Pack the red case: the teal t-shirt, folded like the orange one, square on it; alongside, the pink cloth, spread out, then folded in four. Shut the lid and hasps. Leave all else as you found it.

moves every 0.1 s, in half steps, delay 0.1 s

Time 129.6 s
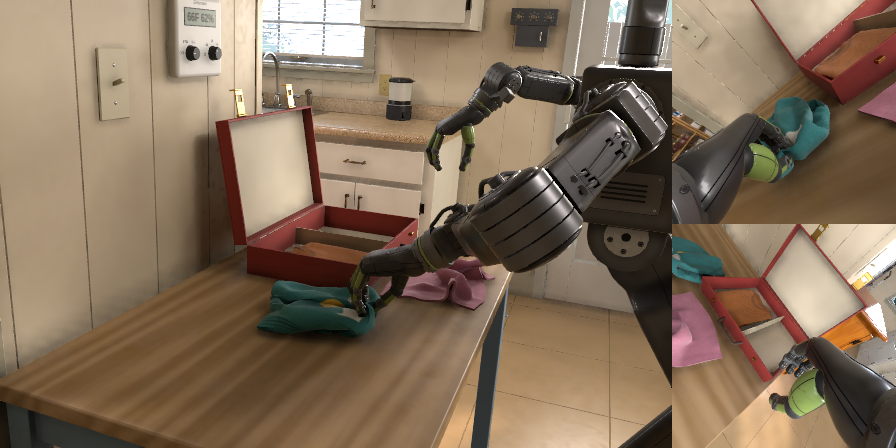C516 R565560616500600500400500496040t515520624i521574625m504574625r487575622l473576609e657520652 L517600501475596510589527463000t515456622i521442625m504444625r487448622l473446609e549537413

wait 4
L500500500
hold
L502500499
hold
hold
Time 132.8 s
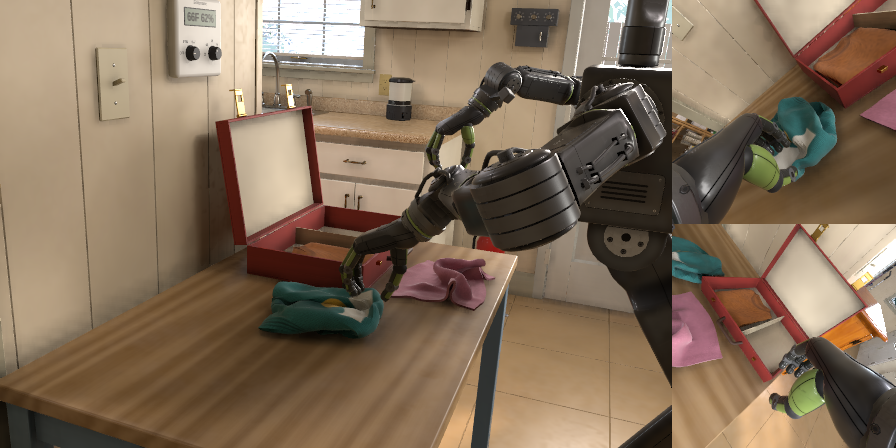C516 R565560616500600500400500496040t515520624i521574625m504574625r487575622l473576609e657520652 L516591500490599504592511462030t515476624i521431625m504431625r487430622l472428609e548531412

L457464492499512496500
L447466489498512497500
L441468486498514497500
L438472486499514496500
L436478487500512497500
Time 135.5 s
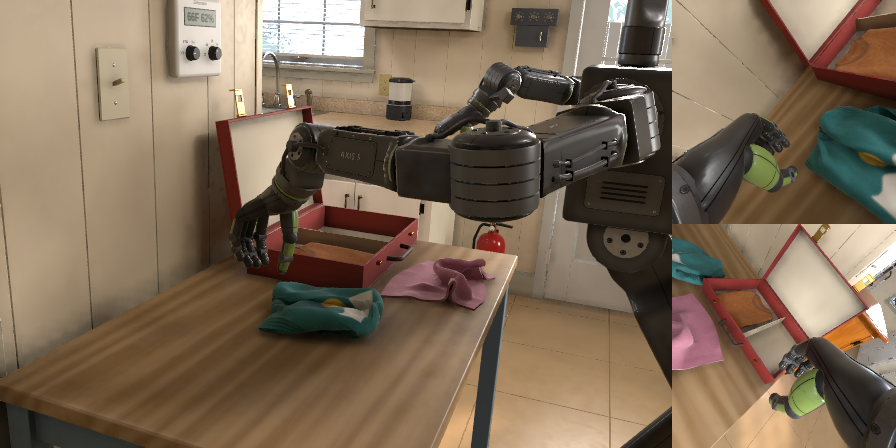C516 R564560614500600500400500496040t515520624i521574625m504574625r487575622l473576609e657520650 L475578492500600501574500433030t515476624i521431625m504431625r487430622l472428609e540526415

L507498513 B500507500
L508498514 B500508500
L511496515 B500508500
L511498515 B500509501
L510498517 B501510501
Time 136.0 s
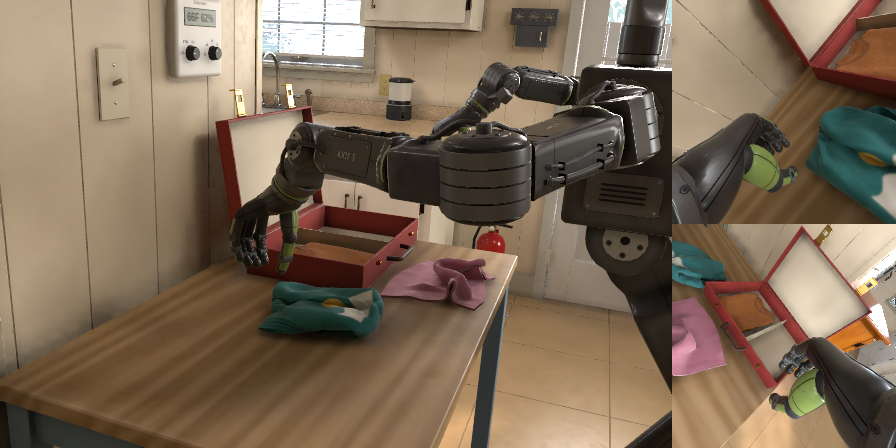C516 R562560610500600500400500496040t515520624i521574625m504574625r487575622l473577609e655520647 L475578492500600501574500433030t515476624i521431625m504431625r487430622l472428609e537526413

L510498517 B501510500
L508498519 B501511500
L511498522 B500512500
L512498521 B500512500
L512498521 B501512500
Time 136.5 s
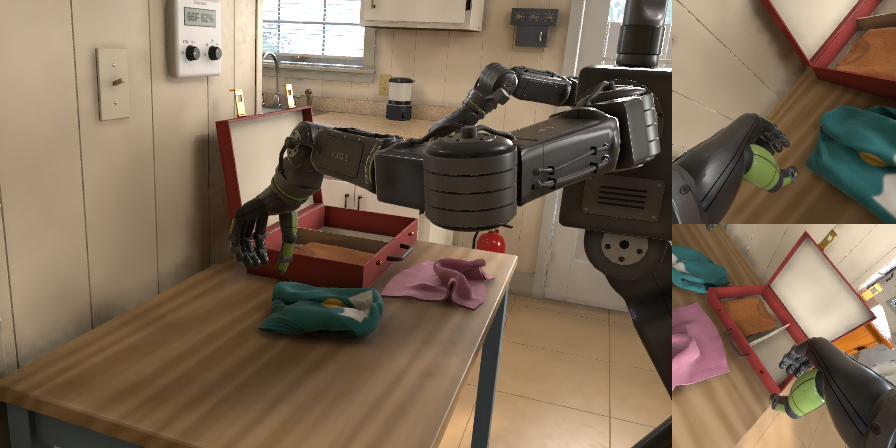C516 R559560605500600500400500496040t515520624i521574625m504574625r487575622l473576609e652520641 L475578493500600501574500433030t515476624i521431625m504431625r487430622l472428609e532527410

L514498522 B501513501
L512498526 B500513501
L513498525 B500514500
L515496524 B501515500
L514498527 B501515500
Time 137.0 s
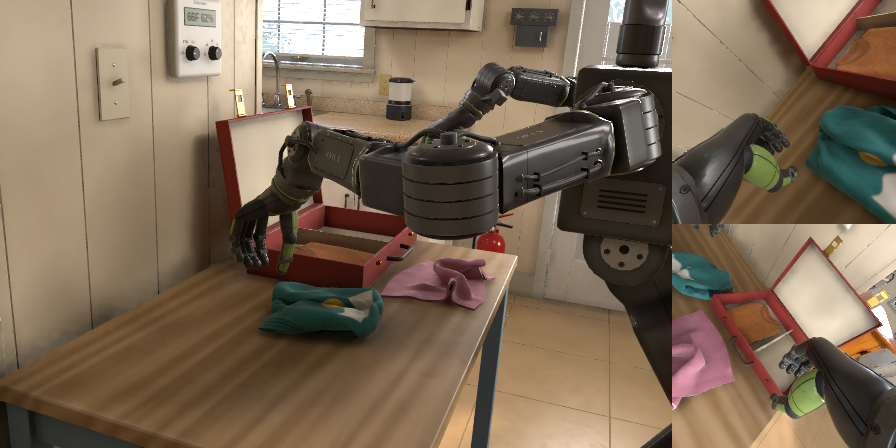C516 R556560598500600500400500496040t515520624i521574625m504574625r487575622l473576609e649520635 L475578492500600501575500433030t515476624i521431625m504431625r487430622l472428609e527528406

L512500526 B501515500
L516498528 B501515500
L516496528 B501516501
L516498528 B501516501
L516498528e485498521 B501516500
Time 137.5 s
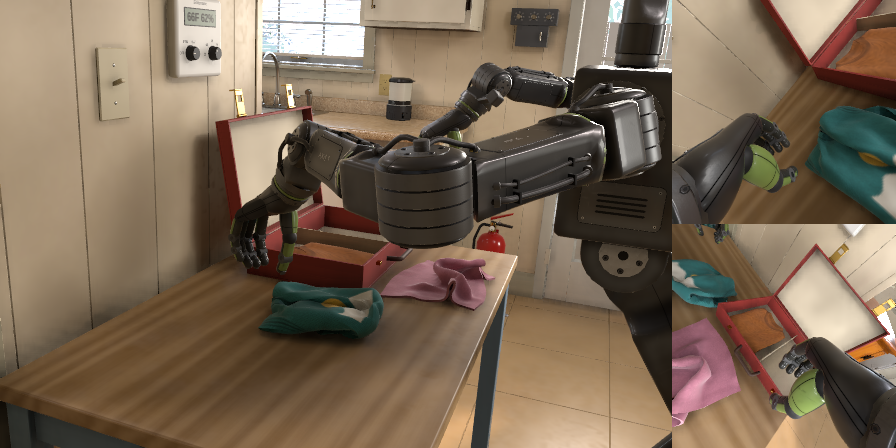C516 R553560591500600500400500495040t515520624i521574625m504574625r487575622l473576609e645520627 L475578492500600501575500433030t515476624i521431625m504431625r487430622l472428609e520530403

L516498528 B500517500
L515498531 B500517500
L517498530 B501517500
L517498530 B501517500
L515498531 B501517501
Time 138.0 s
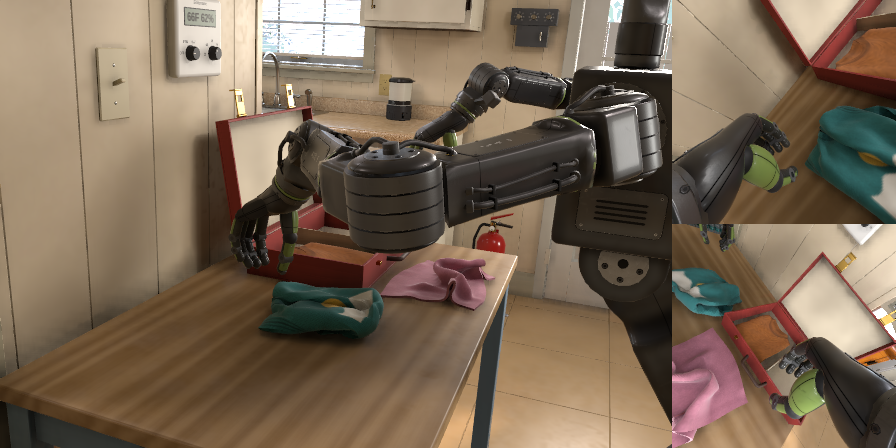C516 R549560582500600500400500495040t515520624i521574625m504574625r487575622l473577609e641520619 L475578492500600501575500434030t515476624i521431625m504431625r487430622l472428609e512530401

L514498529 B501517501
L515498531 B501517500
L517498530498502501500 B501517500
L517498530 B501518501
L517498530 B501518501
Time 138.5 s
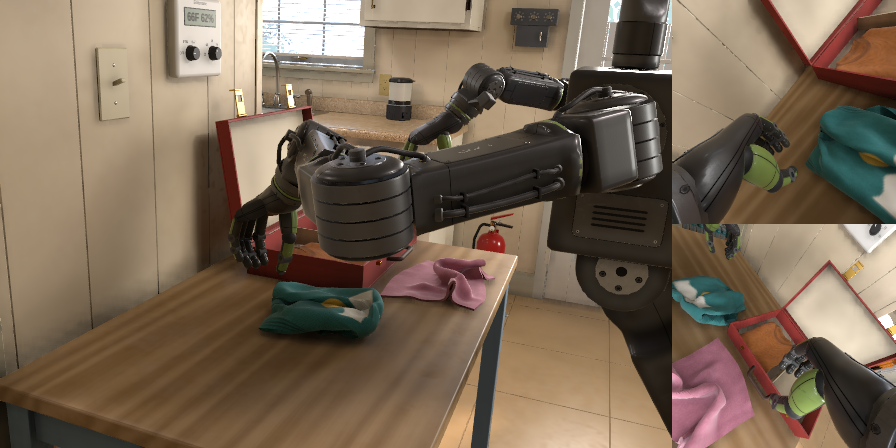C516 R545560574500600500400500495040t515520624i521574625m504574625r487575622l473576609e637520611 L475578492500600500574500433030t515476624i521431625m504431625r487430622l472428609e505532399

L516498528 B501517500
L514498529 B501517500
L515498531 B500517500
L517498530e489496530 B500516500
L517498527 B501516500
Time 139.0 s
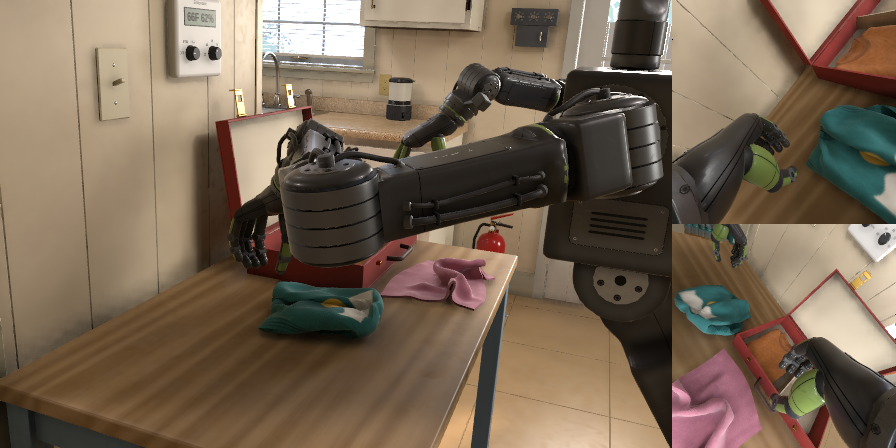C516 R540560565500600500400500495040t515520624i521574625m504574625r487575622l473576609e633520602 L475578492500600500574500433030t515476624i521431625m504431625r487430622l472428609e498533398

L516498528 B501516501
L513500528 B501516501
L513498525 B501516500
L513498525 B501515500
L513498525 B500515500
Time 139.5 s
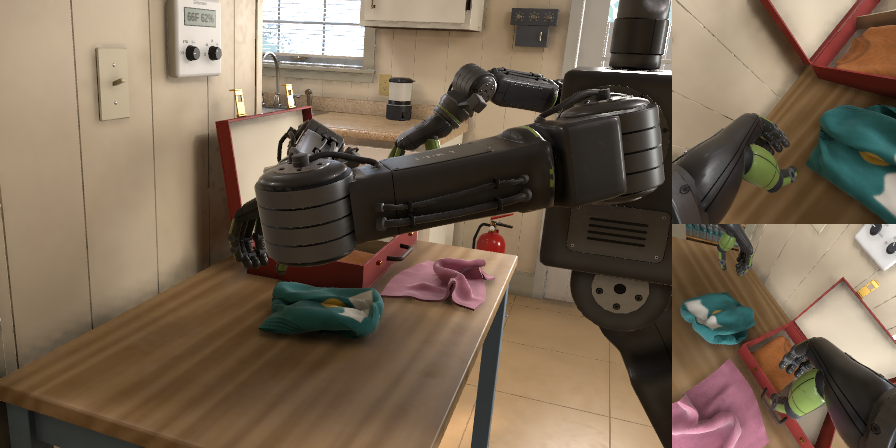C516 R537560557500600500400500495040t515520624i521574625m504574625r487575622l473576609e629520594 L475579492500600500575500433030t515476624i521431625m504431625r487430622l472428609e492534398

L515498524 B500514500
L515496524 B501514500
L512498523 B501514501
L511498522 B501513501
L511498519 B501512500
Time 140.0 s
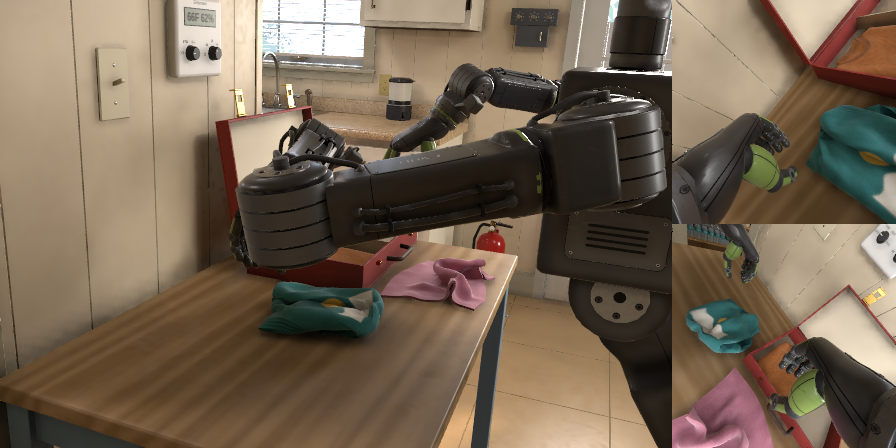C516 R533560550500600500400500495040t515520624i521574625m504574625r487575622l473576609e626520587 L475578492500600500575500433030t515476624i521431625m504431625r487430622l472428609e488535398

L511498519 B500512500
L511498519 B500512500
L510498517 B500511500
L509498516 B501510500
L509498516 B501509501
